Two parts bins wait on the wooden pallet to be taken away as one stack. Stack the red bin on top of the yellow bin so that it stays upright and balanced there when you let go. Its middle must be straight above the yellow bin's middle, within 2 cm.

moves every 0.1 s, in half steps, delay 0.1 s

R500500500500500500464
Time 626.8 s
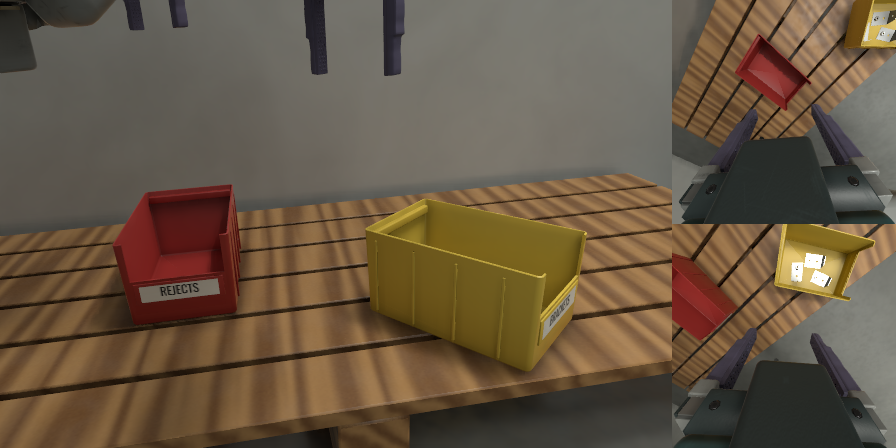C522 R503515386500600500582500442080e516463333 L441501423500600500582500442080e389461422

R492508505503496501500
R481520514506490499500
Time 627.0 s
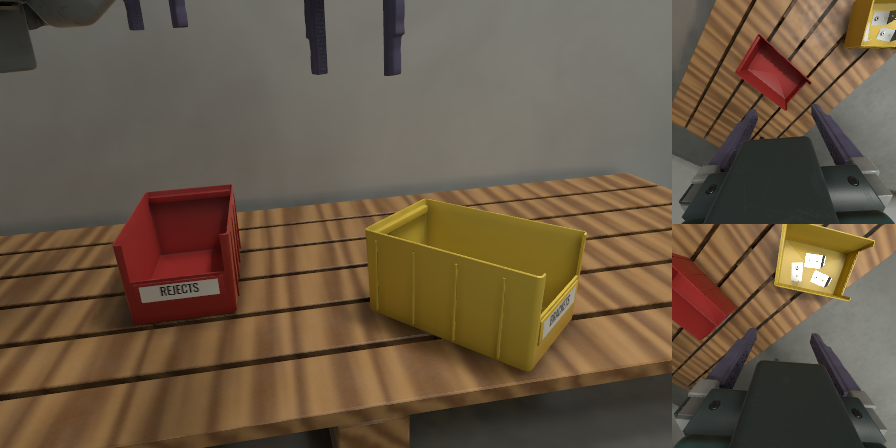C522 R502515387500600501582500443080e516464333 L441501423500600500582500442080e389461422

R465538524511482498500
R450552533517476497500
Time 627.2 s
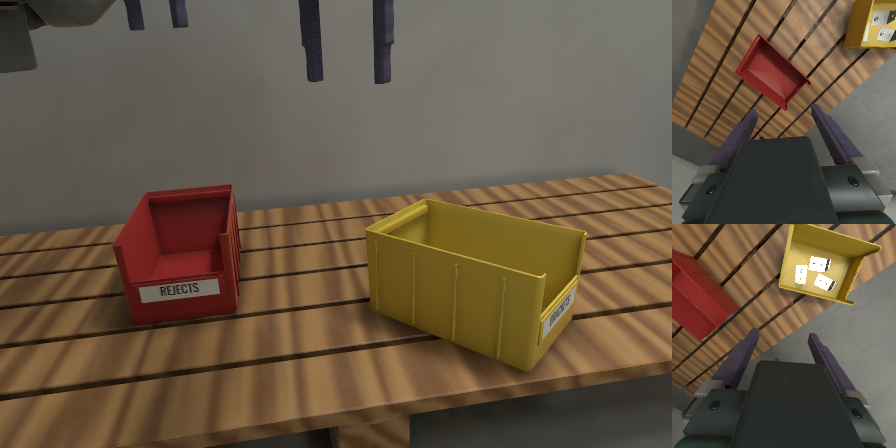C522 R499519389501600504586502448064e516466334 L441501423500600500582500442080e389461422

R442560539520472497500
R440560540520472497500
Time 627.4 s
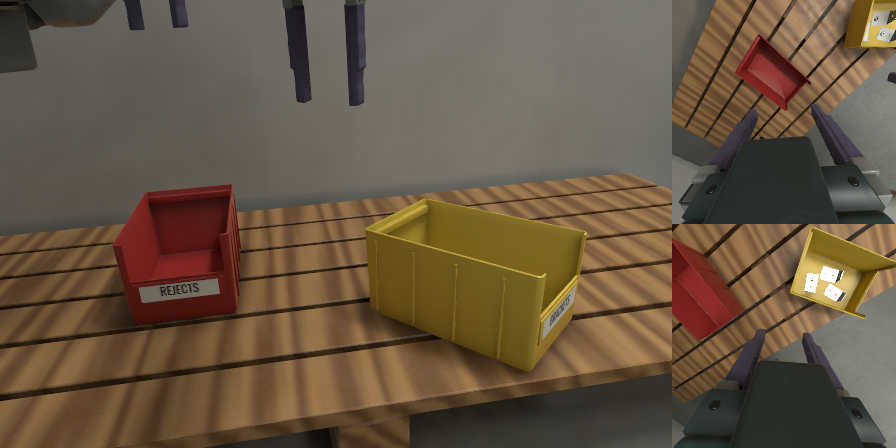C522 R493526393501599511590504458046e514469336 L441501423500600500582500442080e389461422

R441560542520470497500
R441558542520470497500
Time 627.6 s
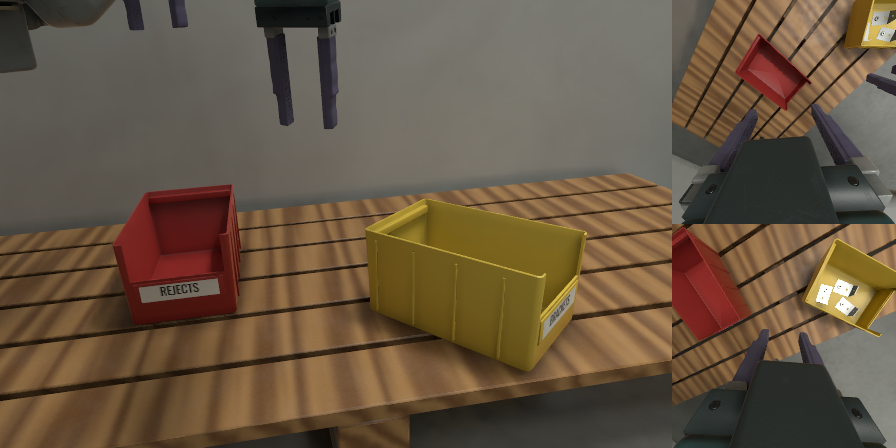C522 R486532398501598518595505468044e512473338 L441501423500600500582500442080e389461422

R440560540520472497500
R440560540520472497500
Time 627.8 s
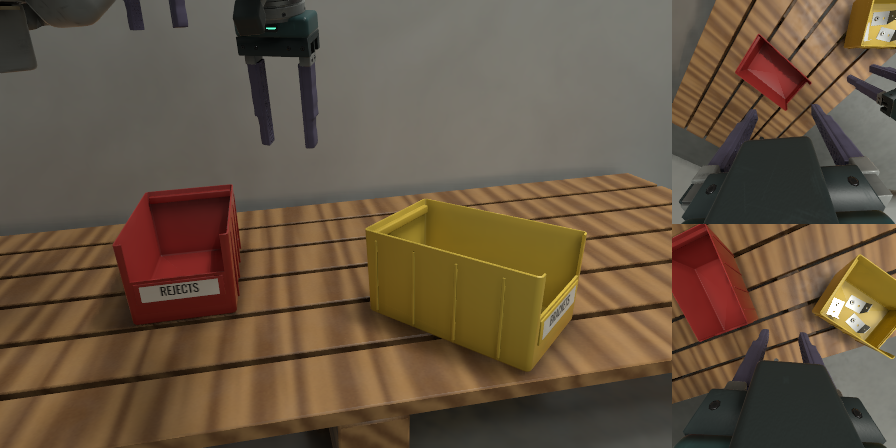C522 R480539402500597525598506479044e509477340 L441501423500600500582500442080e389461422

R440560540520470497500
R440558540520470497500
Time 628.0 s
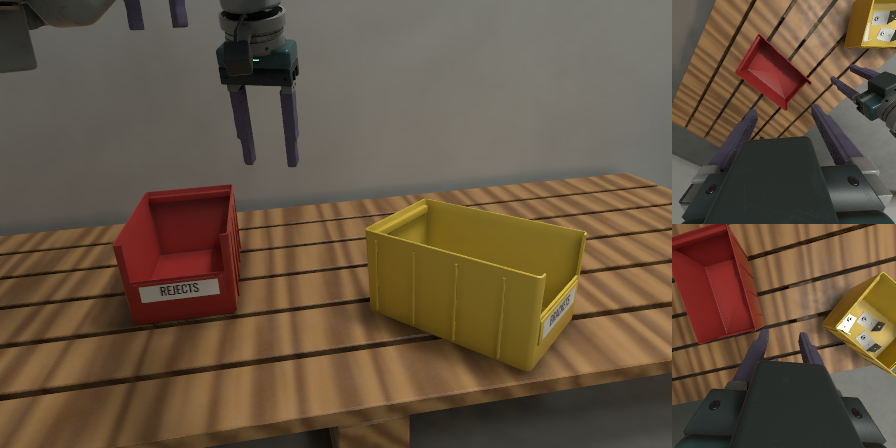C522 R473545407497595531599506491044e506481342 L441501423500600500582500442080e389461422

R440558540520472497500
R440558540520472497500
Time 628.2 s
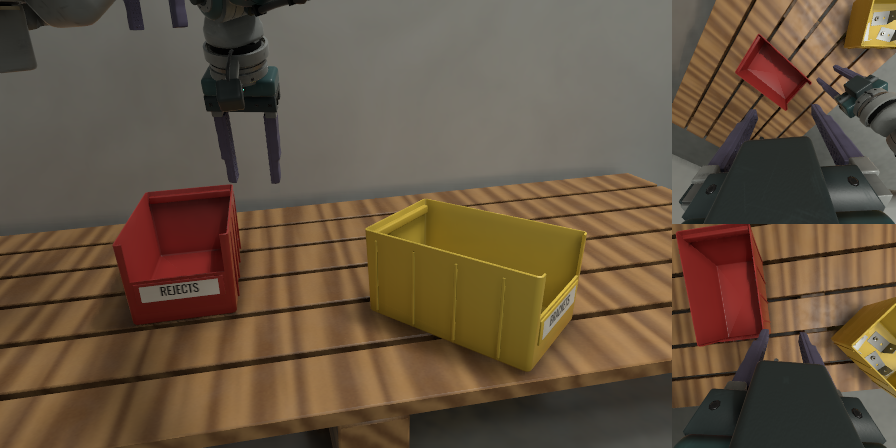C522 R466552411495593537600505502044e502485344 L441501423500600500582500442080e389461422

R448550535518476498500
R462540526515482498500
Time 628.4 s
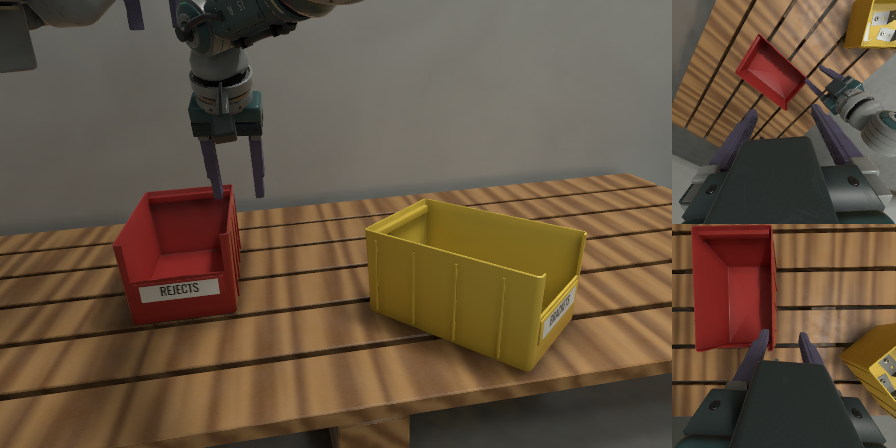C522 R460557415491590543599504512044e497489346 L441501423500600500582500442080e389461422

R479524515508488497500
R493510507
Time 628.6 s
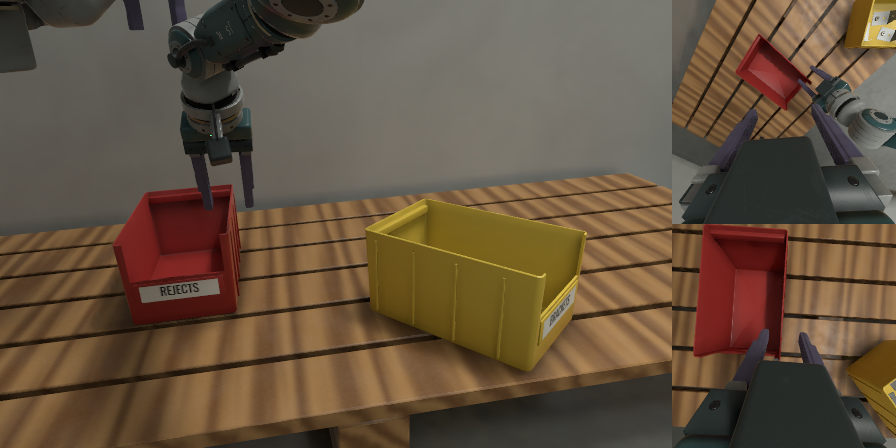C522 R457560417490589545599502517044e495491347 L441501423500600500582500442080e389461422

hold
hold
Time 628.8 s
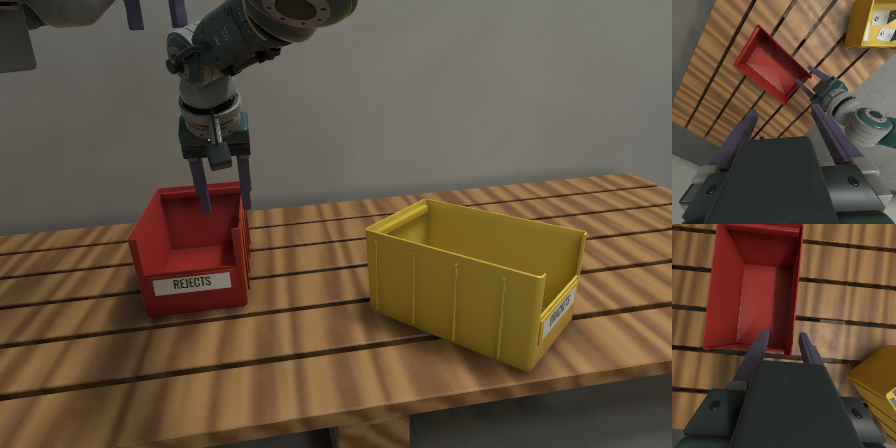C522 R457561417490589545598502517044e494491347 L441501423500600500582500442080e389461422

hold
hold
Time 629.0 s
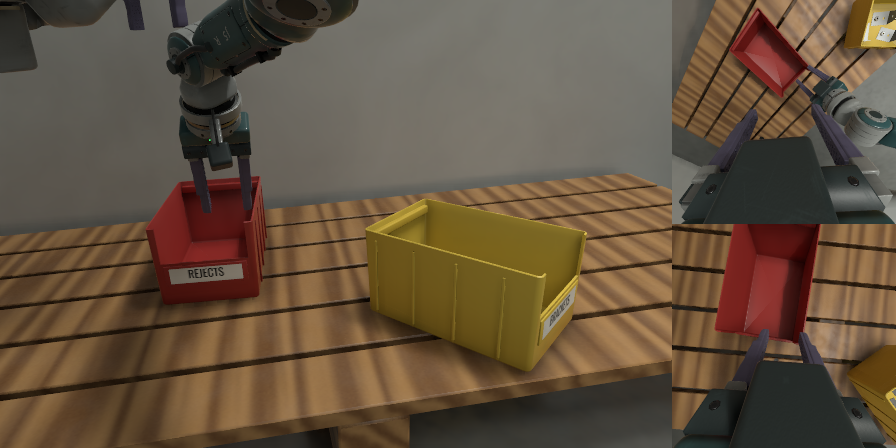C522 R457561417490589545598502517044e494491347 L441501423500600500582500442080e389461422

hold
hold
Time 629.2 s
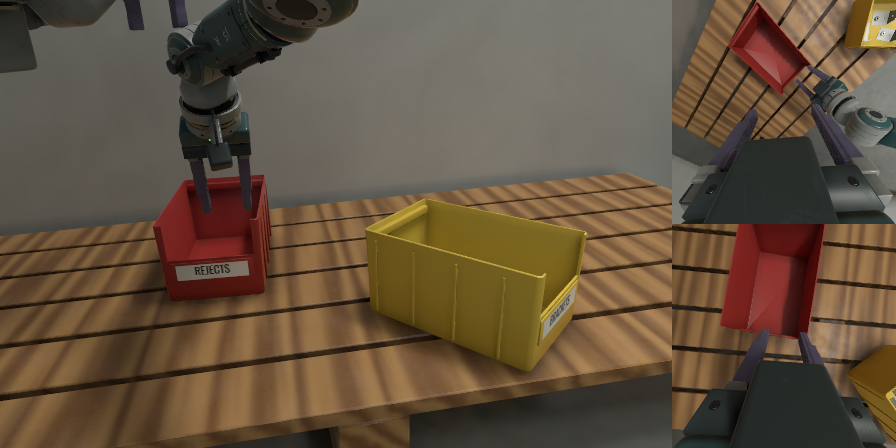C522 R457561417490589545598502517044e494491347 L441501423500600500582500442080e389461422

R510496508508502502500
R520492516518506503500
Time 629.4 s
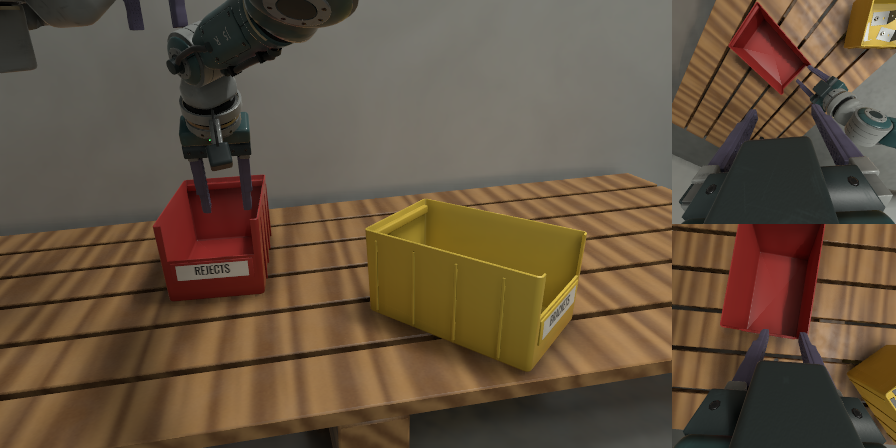C522 R458560418490587547599502517044e495491346 L441501423500600500582500442080e389461422

R531486523525508503500
R537482529530510503500
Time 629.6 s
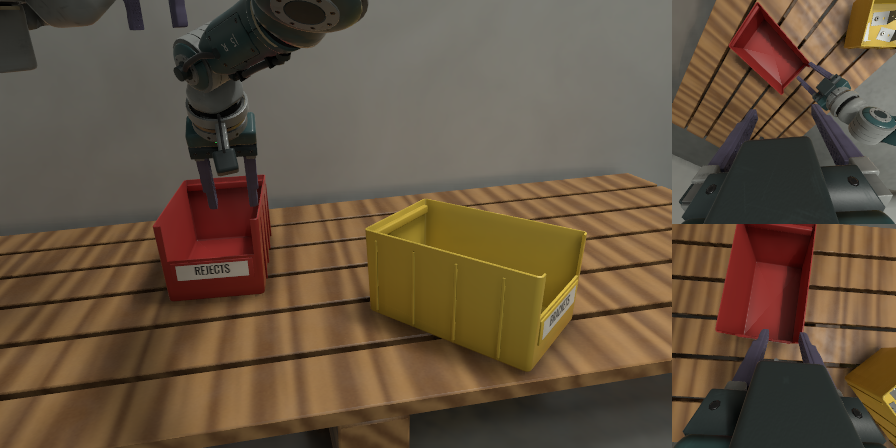C522 R461559420491583556599502514044e497492343 L441501423500600500582500442080e389461422

R532484525526508505500
R523488518519506504500
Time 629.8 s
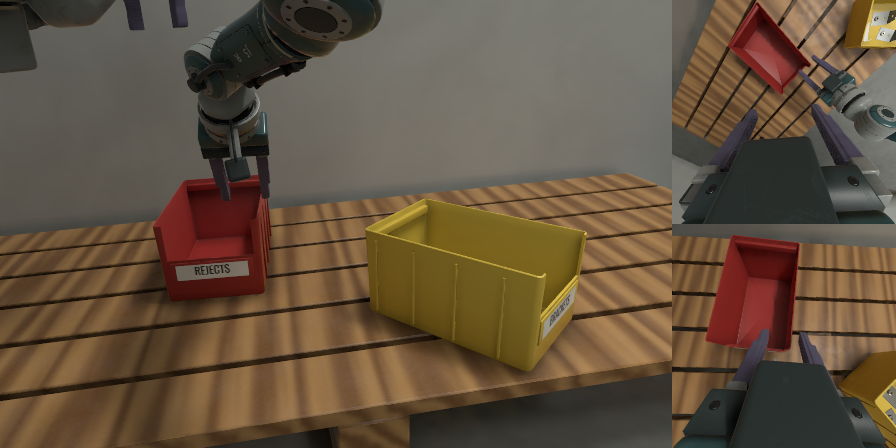C522 R465557423491576564599502511044e499494340 L441501423500600500582500442080e389461422

R514494510510504501500
R505498504504502500500
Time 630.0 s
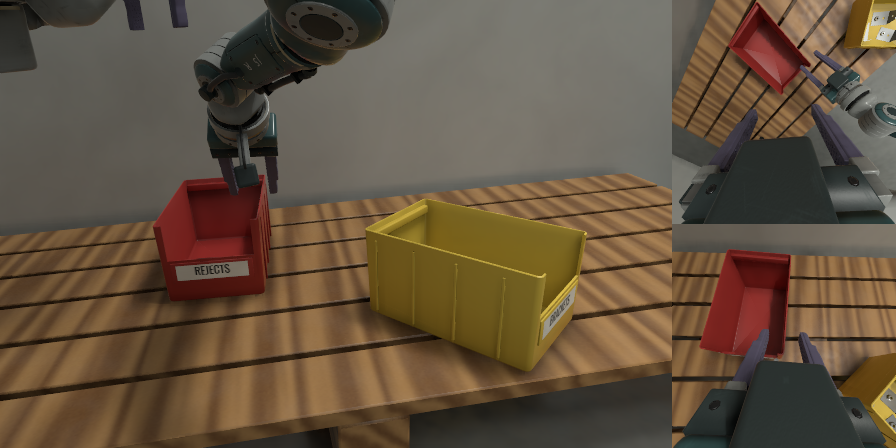C522 R467556424492574567600503509044e500494339 L441501423500600500582500442080e389461422

R500500500
hold
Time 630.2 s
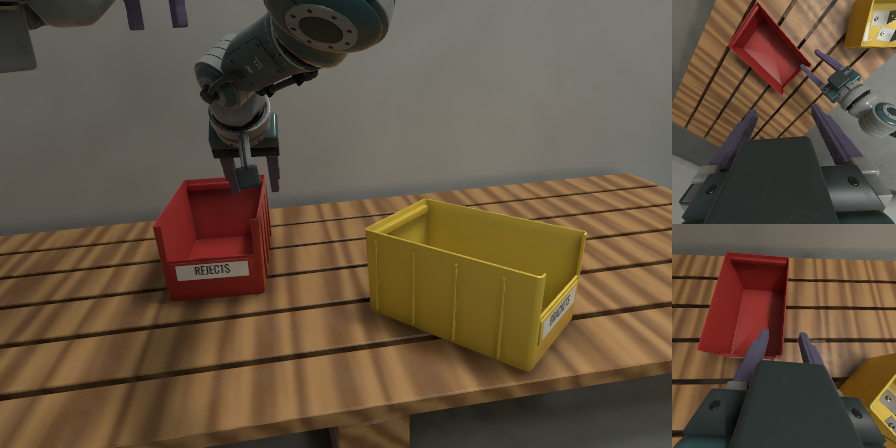C522 R467556424492573568600503509044e500495339 L441501423500600500582500442080e389461422

R500502500
R500510500e500510500 L500510500e500510500
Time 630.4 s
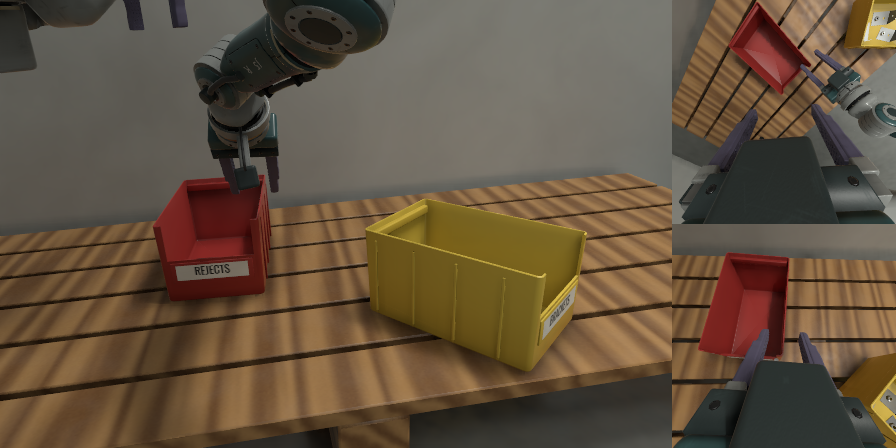C522 R467556424492573568600503509044e499495339 L441501423500600500582500442080e389461422

R500522500e500524500 L500522500e500522500
R500528500e500530500 L500530500e500530500
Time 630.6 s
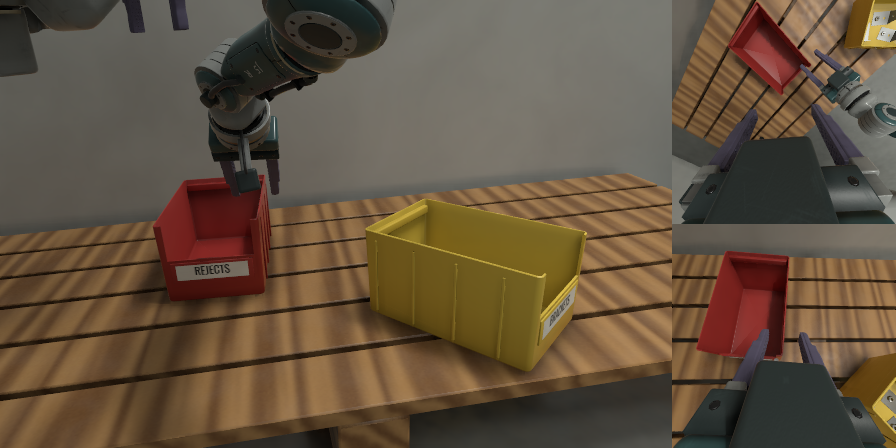C522 R467559424492573568600502509044e499497339 L441504423500600500582500442080e389463422

R500520500e500522500 L500520500e500522500
R500508500 L500508500
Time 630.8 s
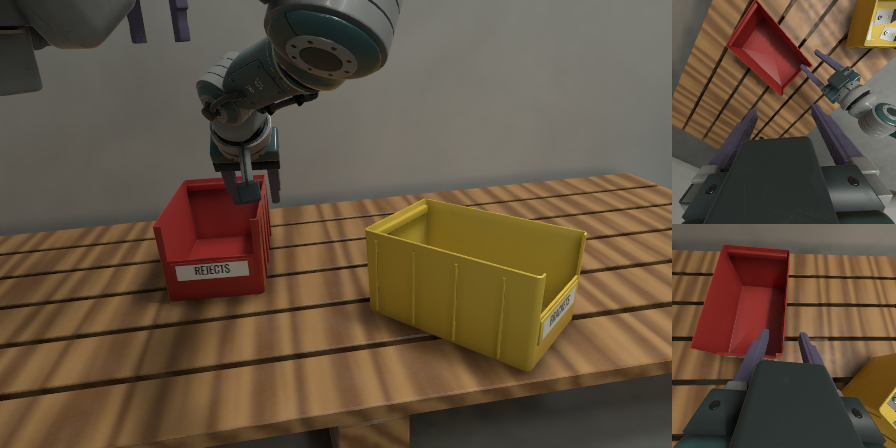C522 R466561424492573568600503509044e499500339 L441506423500600500582500442080e389466422

hold
hold
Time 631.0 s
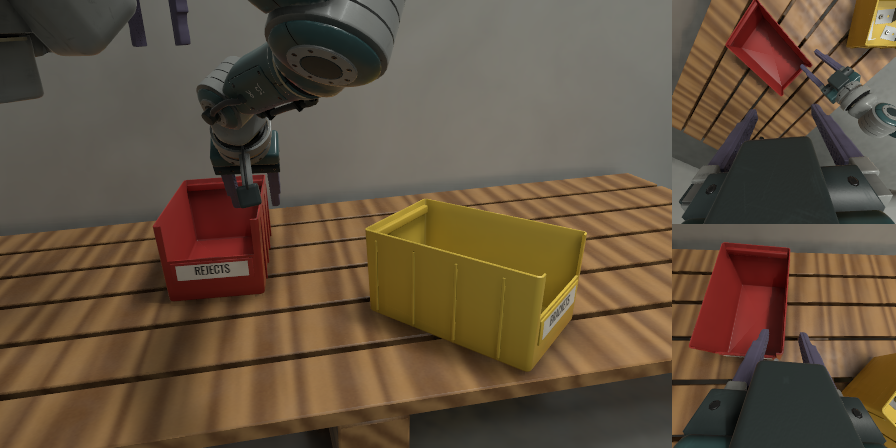C522 R467561424492573568600502509044e499500339 L441506423500600500582500442080e389466422

hold
hold
R500516514
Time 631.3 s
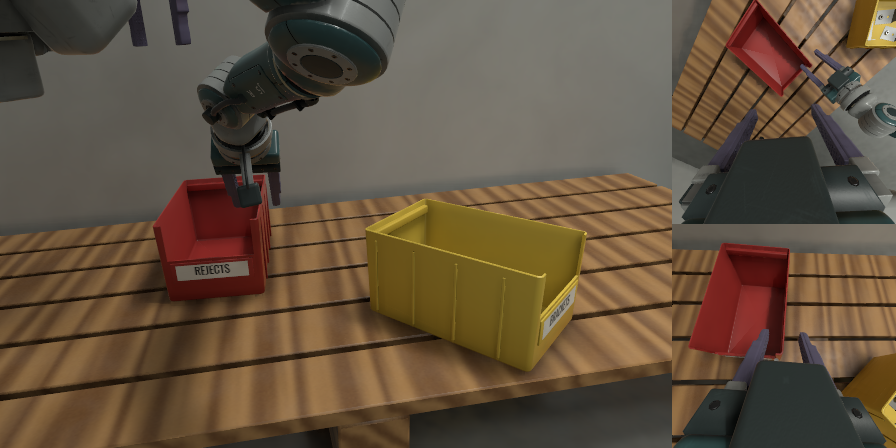C522 R467561424492573568600503509044e499500339 L441506423500600500582500442080e389466422

R497532530
R493546545
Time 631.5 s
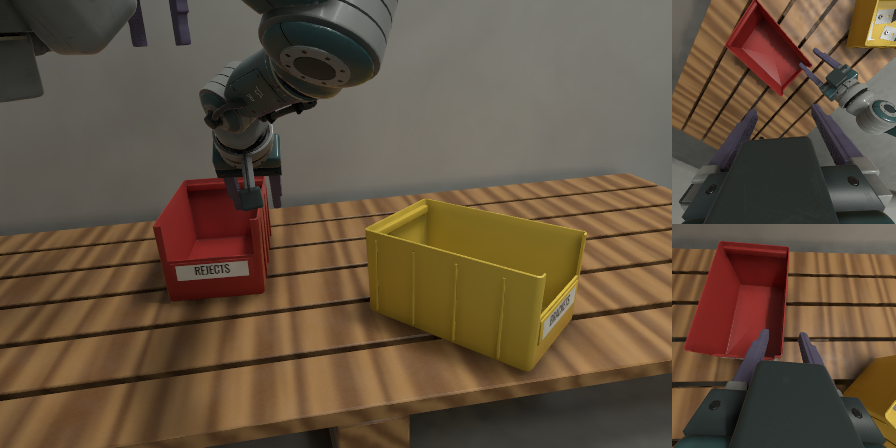C522 R467565427492573568600503509044e496501341 L441506423500600500582500442080e389466422

R493552549500500500476
R494544539
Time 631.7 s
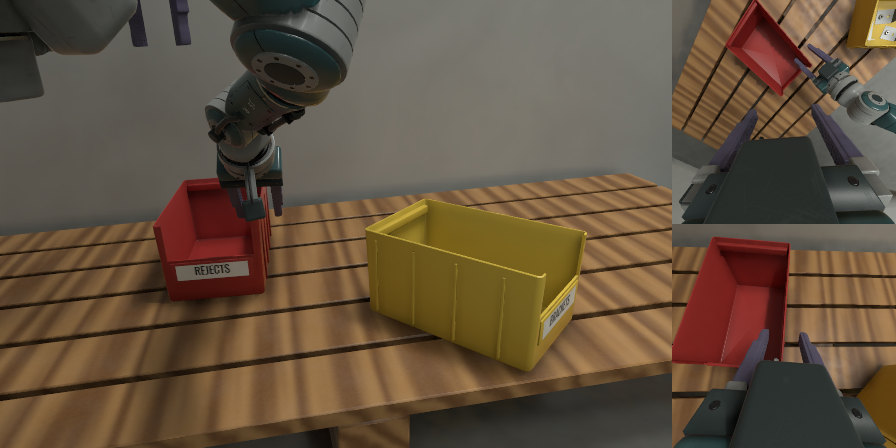C522 R466571433492573568600503509044e489502346 L441506423500600500582500442080e389466422

R496530528
R500514514
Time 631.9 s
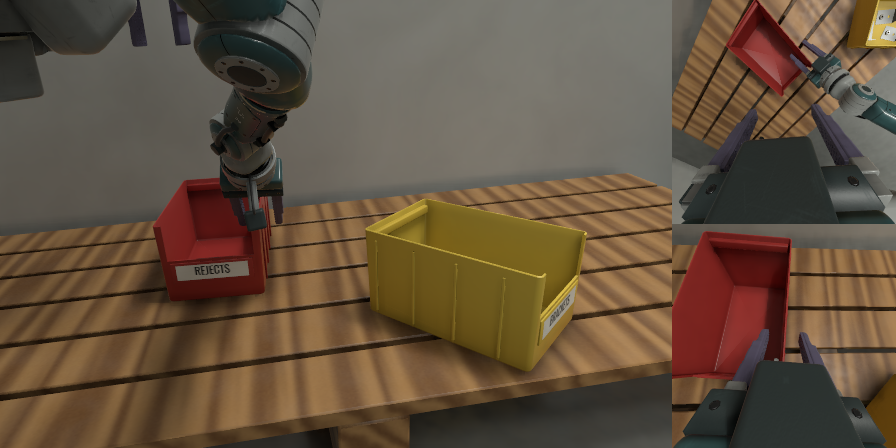C522 R465574436492573568600503509035e483502349 L441506423500600500582500442080e389466422

hold
hold
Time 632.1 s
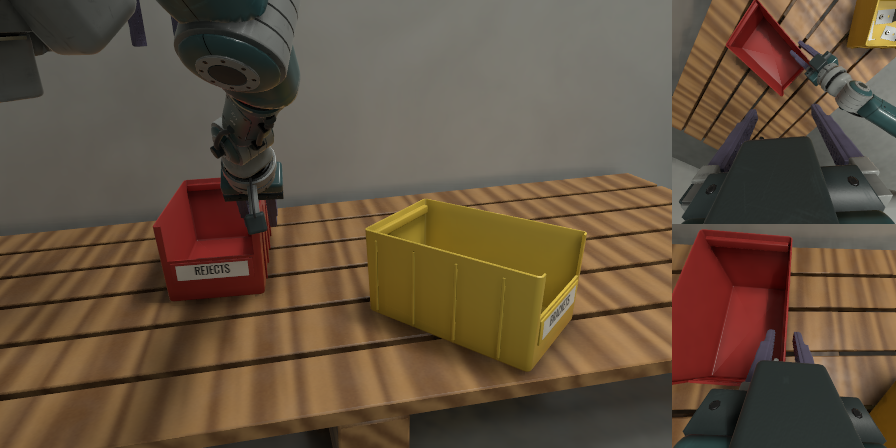C522 R465575436492573568600503509020e481502350 L441506423500600500582500442080e389466422

R500500500500500500480
hold
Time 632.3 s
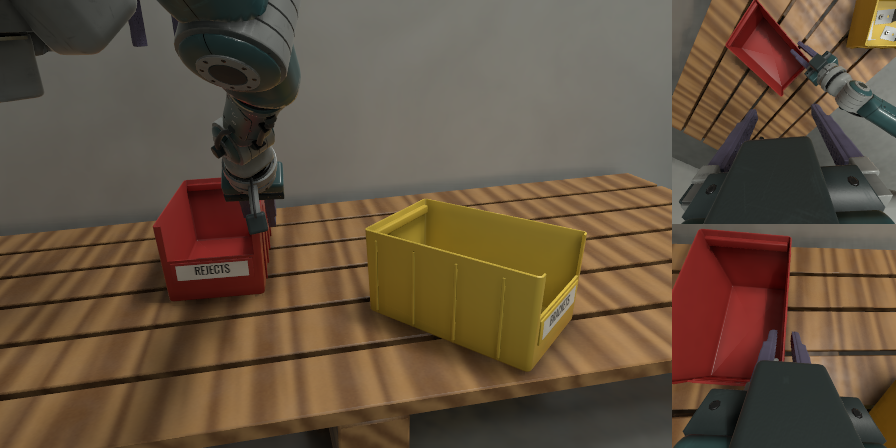C522 R465575436492573568600503509011e481502350 L441506423500600500582500442080e389466422

hold
hold
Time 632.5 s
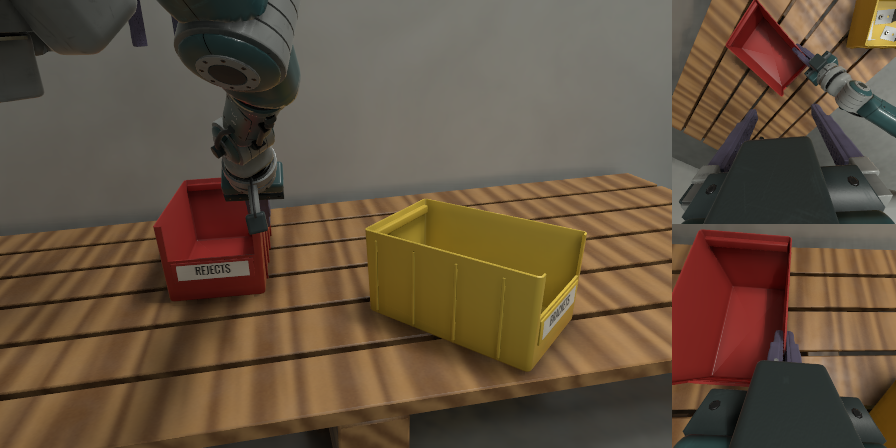C522 R465575437492573568600503509003e481502350 L441506423500600500582500442080e389466422

hold
hold
R502480499
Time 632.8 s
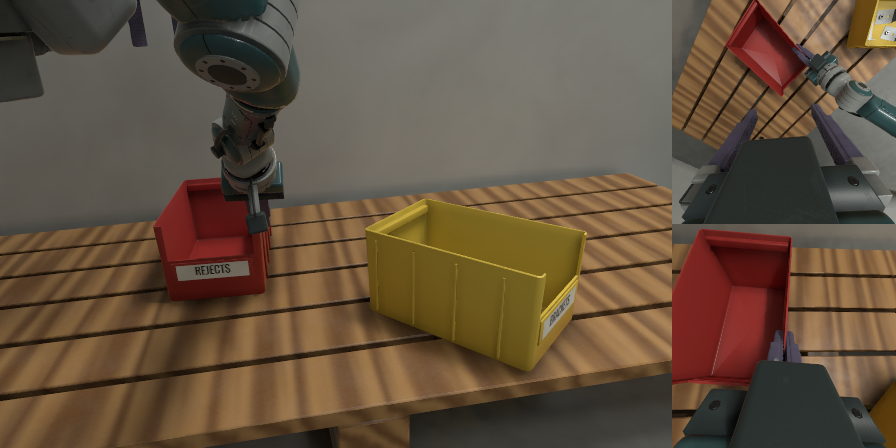C522 R465575437492573568600503509003e481502350 L441506423500600500582500442080e389466422

R507458496
R524434485501504502500
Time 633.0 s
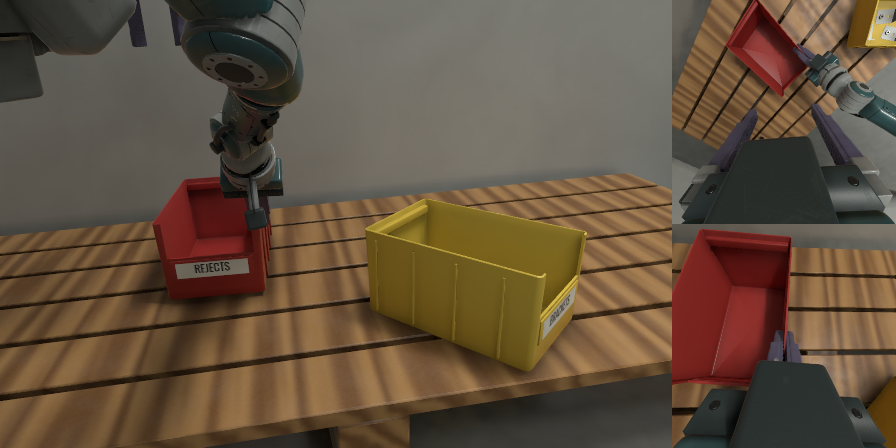C522 R466571436493574567600502509003e485500349 L441506423500600500582500442080e389466422

R542420474503510501500
R557416467504516502500
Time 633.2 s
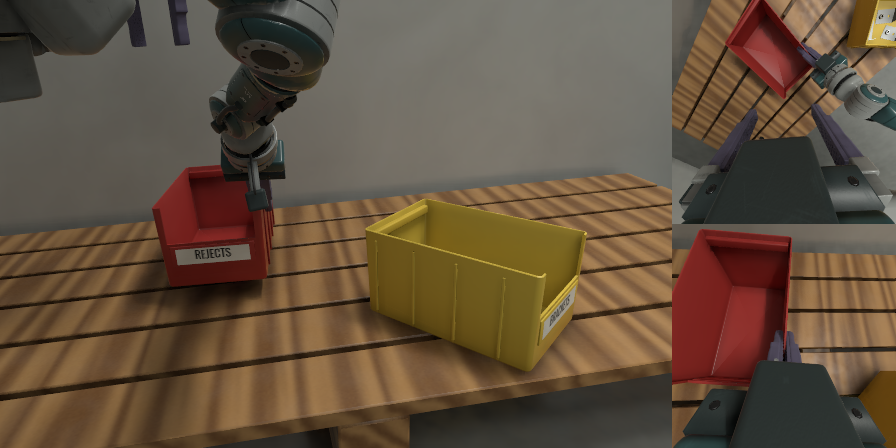C522 R470563433495574567600501505003e494497346 L441506423500600500582500442080e389466422

R562422464504520502500
R563426461504524502500
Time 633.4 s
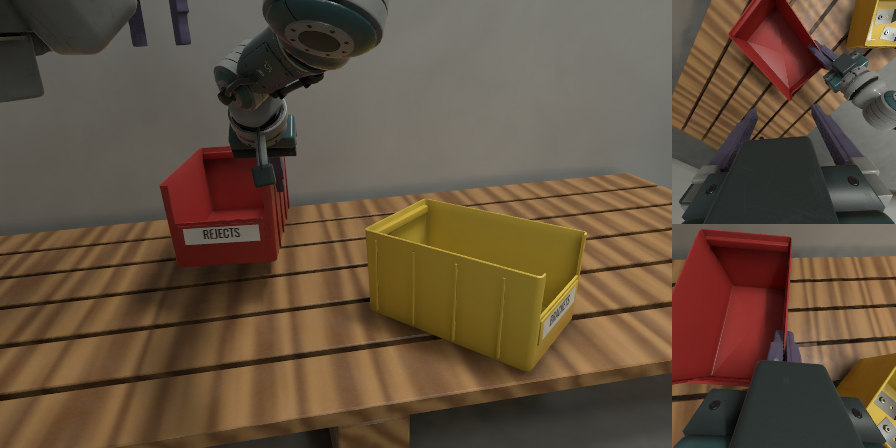C522 R477554428500574568600501498003e502495341 L441506423500600500582500442080e389466422

R562430459502524503500
R568434458501524502500
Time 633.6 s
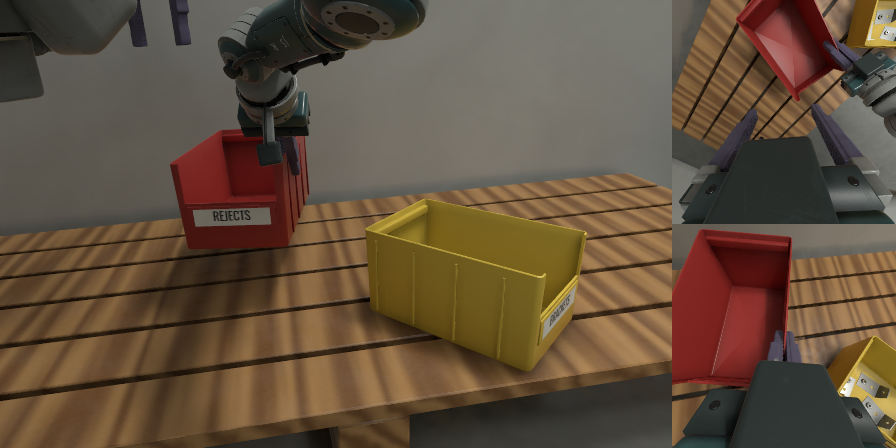C522 R483547423506574567599502489003e508492336 L441506423500600500582500442080e389466422

R573442454503524501500
R577452450503524501500
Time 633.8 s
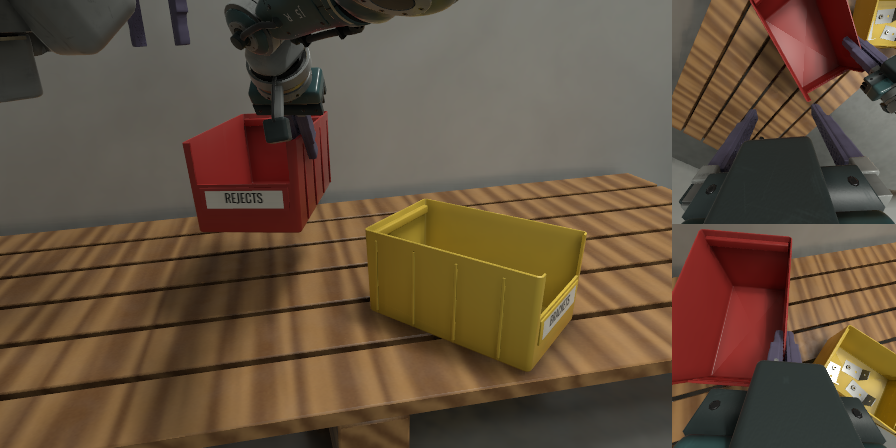C522 R493540417514573566598502478003e512489331 L441506423500600500582500442080e389466422

R580462447503524501500
R584470445503524501500
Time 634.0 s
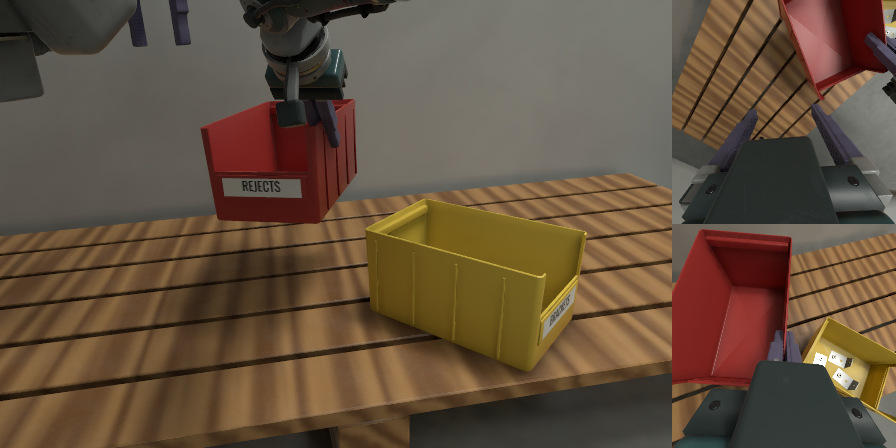C522 R499537412518574565596502472003e516486326 L441506423500600500582500442080e389466422

R586478442503524501500
R586486442501524502500
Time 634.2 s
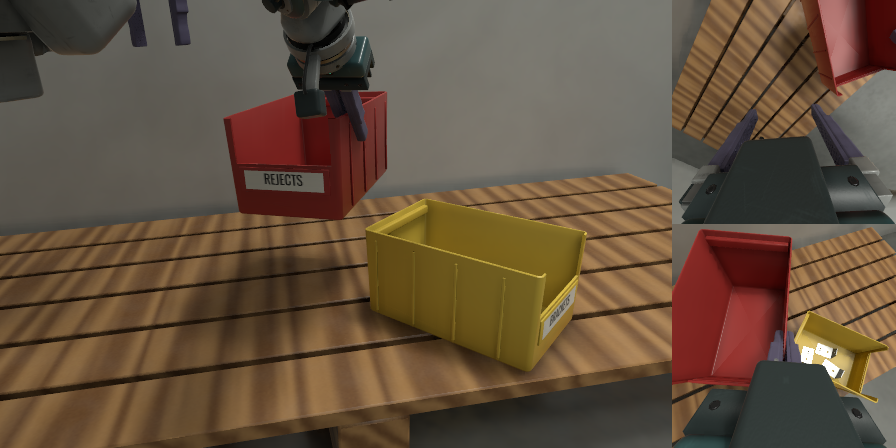C522 R508535406524573564593502464003e519484318 L441506423500600500582500442080e389466422

R586492442501524502500
R588496440503524501500
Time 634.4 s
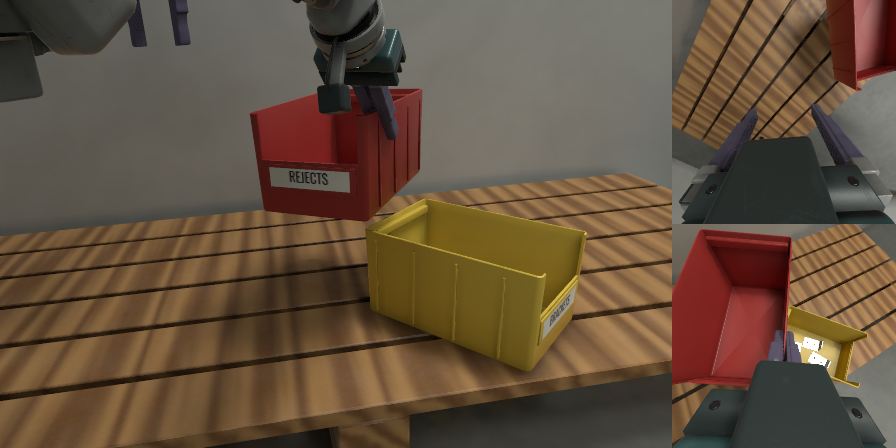C522 R518534399529574561590502455003e521482312 L441506423500600500582500442080e389466422

R585498440502524499500
R585498440502524499500
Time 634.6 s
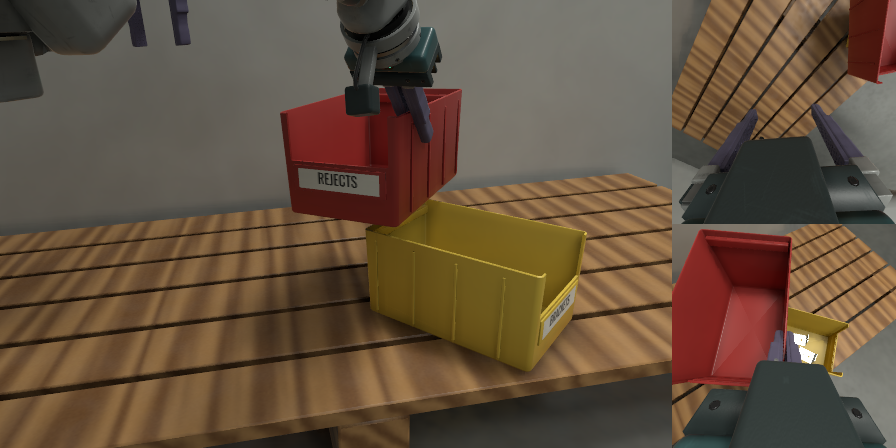C522 R527534393534573559585502448003e522481305 L441506423500600500582500442080e389466422

R583500441503524501500
R574504449503522501500
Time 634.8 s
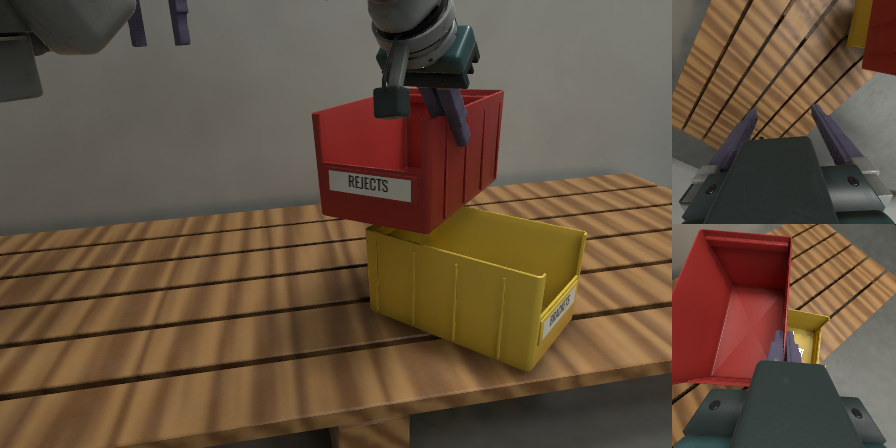C522 R536534386539573556580502441003e522479299 L441506423500600500582500442080e389466422

R559508458502516499500
R540512473502510499500
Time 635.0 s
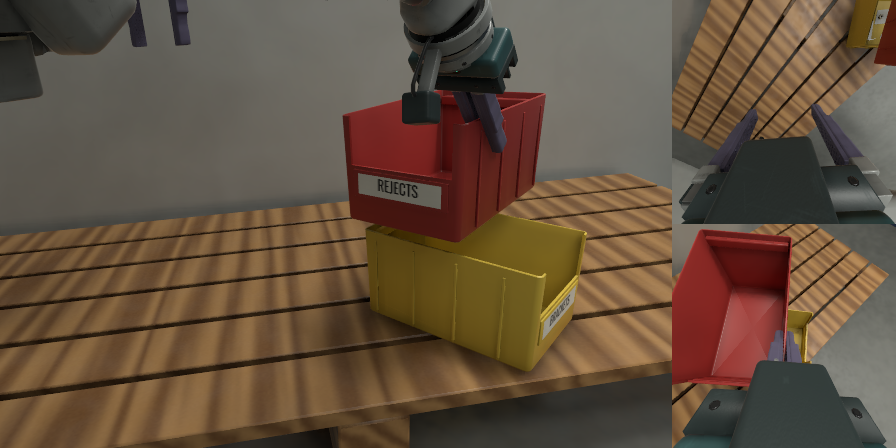C522 R543535381543573553576502435003e522479296 L441506423500600500582500442080e389466422

R523512483
R512506493
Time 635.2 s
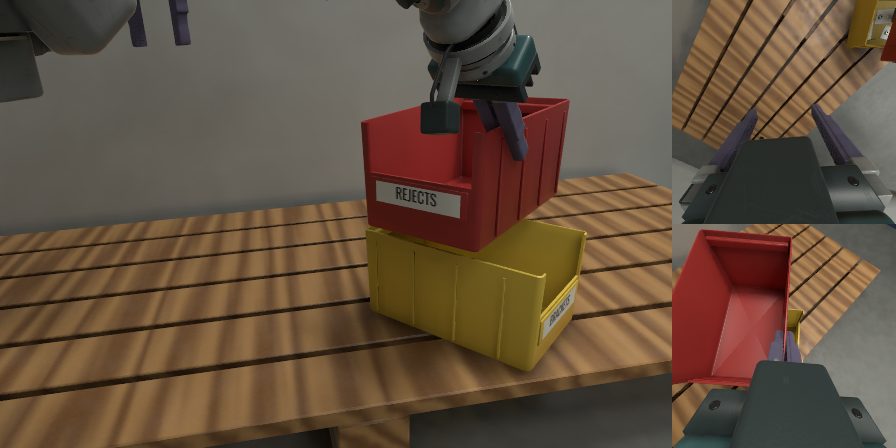C522 R545537379544573552575502434003e522479294 L441506423500600500582500442080e389466422

hold
R501498502
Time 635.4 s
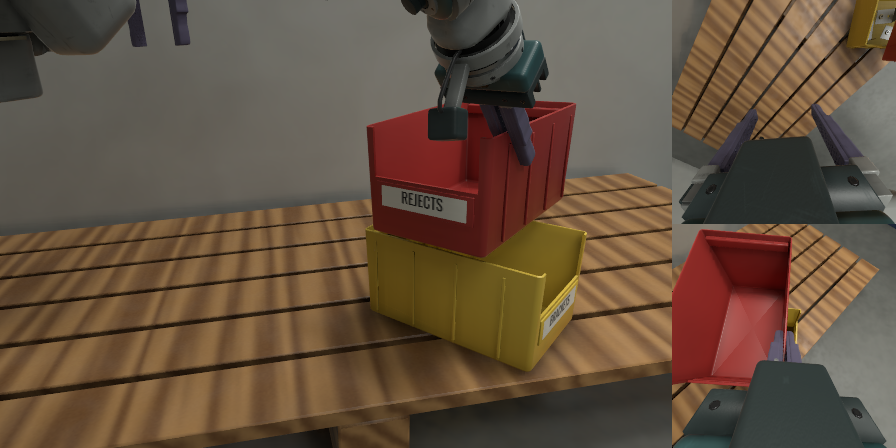C522 R546537379544573552575502434003e522479294 L441506423500600500582500442080e389466422

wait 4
R502496503
hold
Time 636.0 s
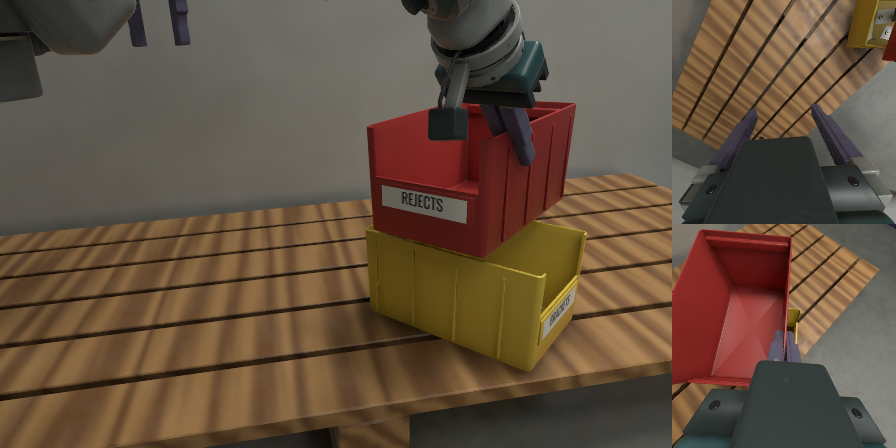C522 R546537379544573552575502434003e522479294 L441506423500600500582500442080e389466422

hold
hold
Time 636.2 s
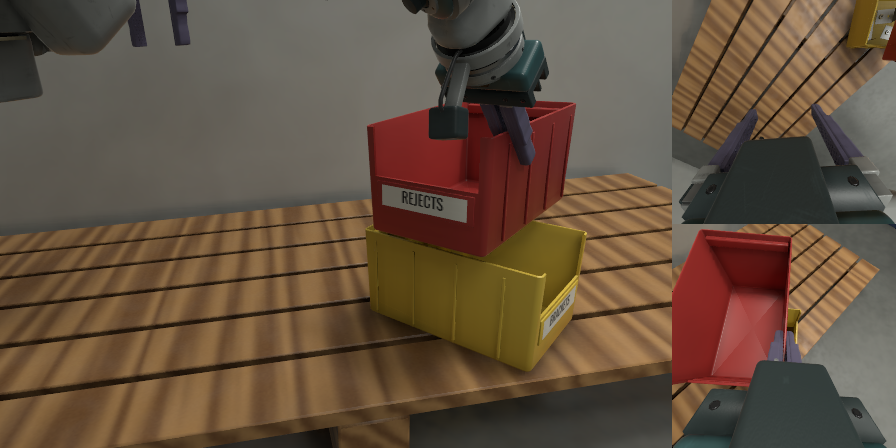C522 R546537379544573552575502434003e522479294 L441506423500600500582500442080e389466422

R500512500503500501500
R499524498
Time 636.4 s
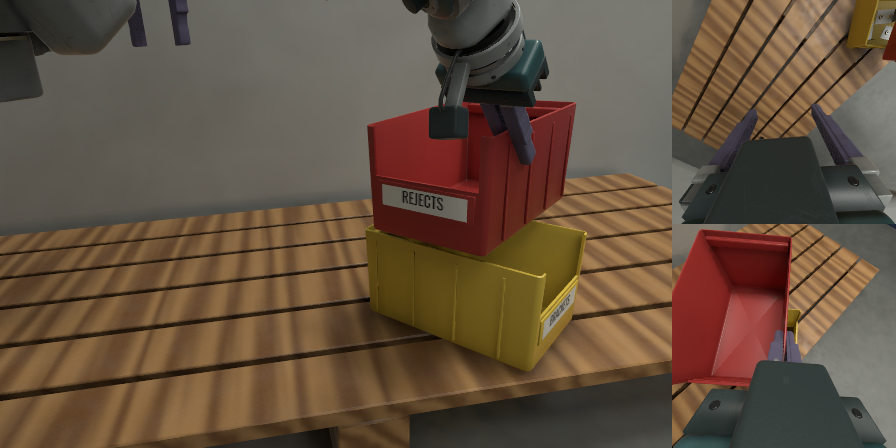C522 R546538379544573552575502434003e522479295 L441506423500600500582500442080e389466422

R499526498
R500518500
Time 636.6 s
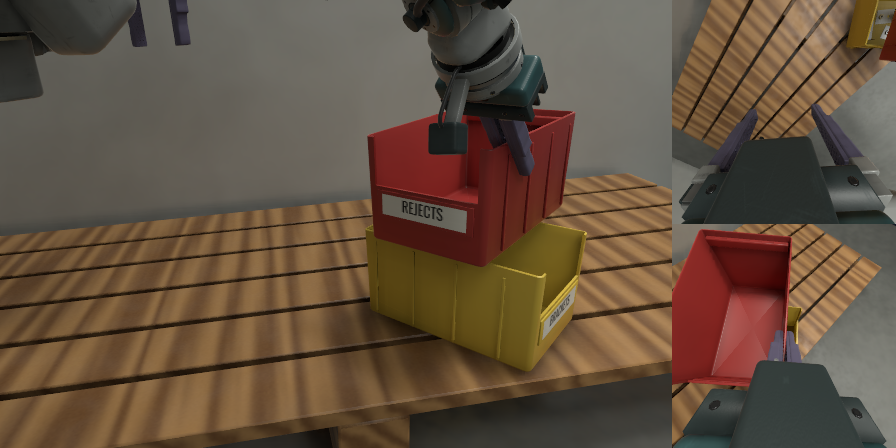C522 R546541379544573552575502434003e521480295 L441506423500600500582500442080e389466422

R500512500
R501506502503500501500
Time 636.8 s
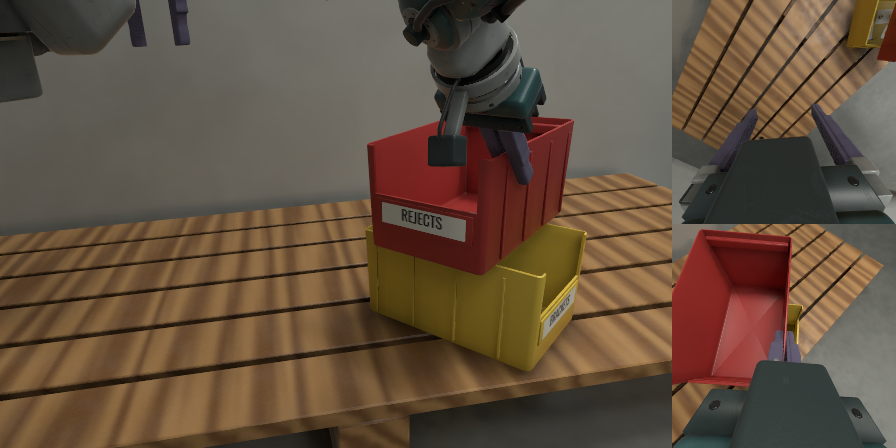C522 R546543379544573552575502434003e521481295 L441506423500600500582500442080e389466422

hold
hold
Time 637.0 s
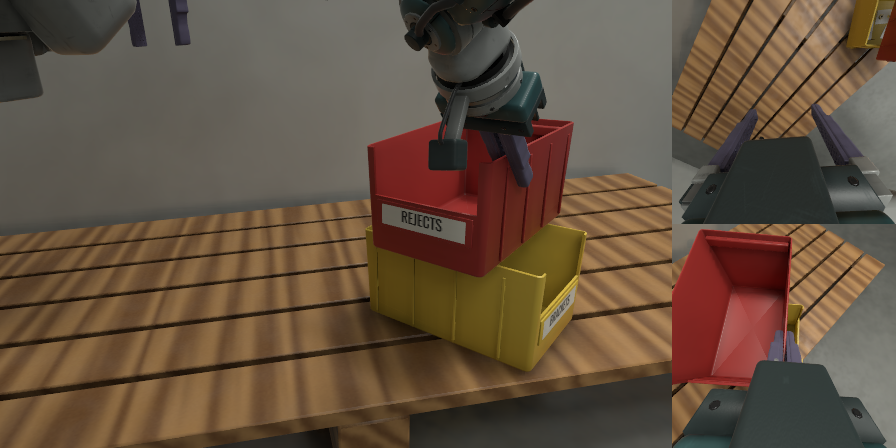C522 R546543379544573553575503434003e521481295 L441506423500600500582500442080e389466422

hold
R500502500500500500517
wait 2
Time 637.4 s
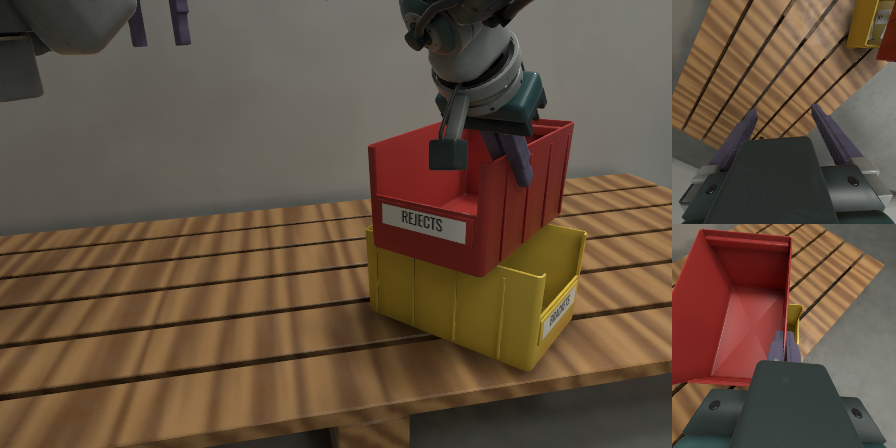C522 R546543379544573553575502434003e521481295 L441506423500600500582500442080e389466422

hold
hold
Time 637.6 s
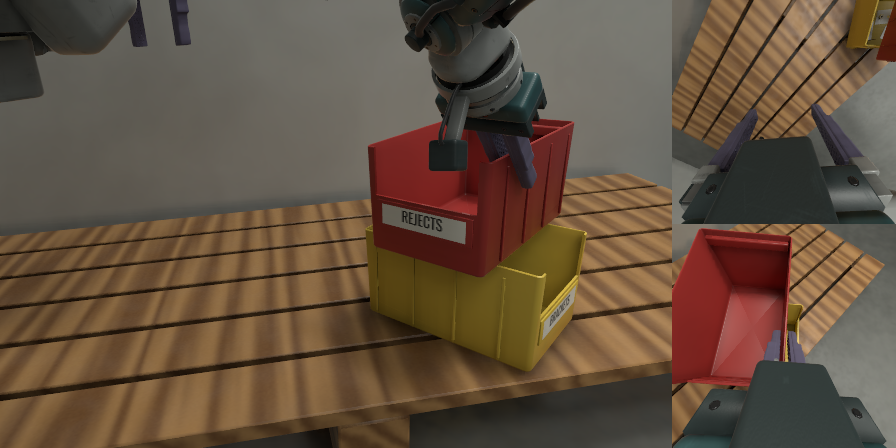C522 R546543379544573553575503434019e521481295 L441506423500600500582500442080e389466422

hold
R494492494500500500540
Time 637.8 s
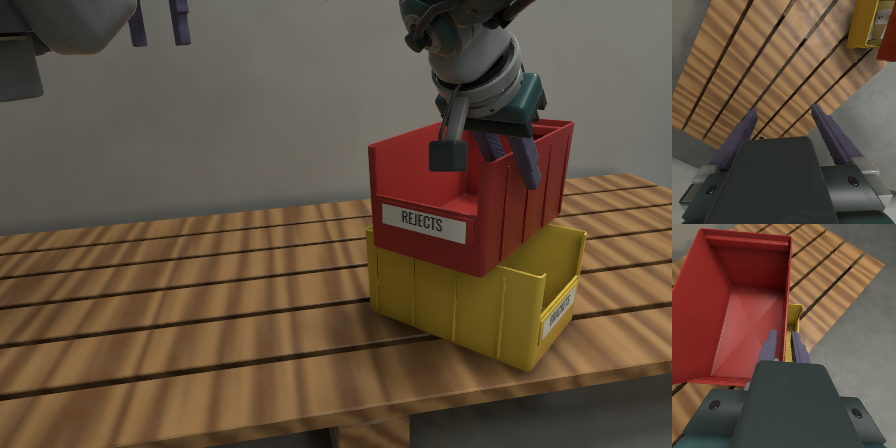C522 R546544379544573553575503434020e521481295 L441506423500600500582500442080e389466422

R485476483500500500540
R474454466500500500540
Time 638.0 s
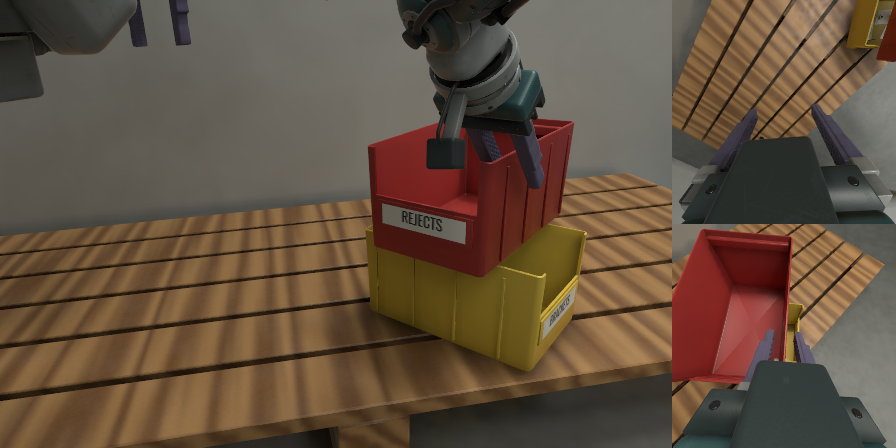C522 R544541378544573553575503434038e521480293 L441506423500600500582500442080e389466422

R465434451500500500540
R468426437500500500533
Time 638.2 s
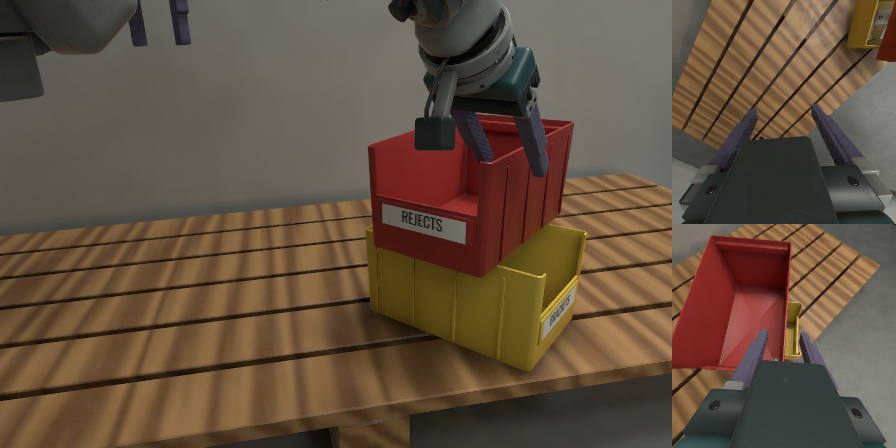C522 R541534373544573553575503434056e521476287 L441506423500600500582500442080e389466422

R482426429
R495434432
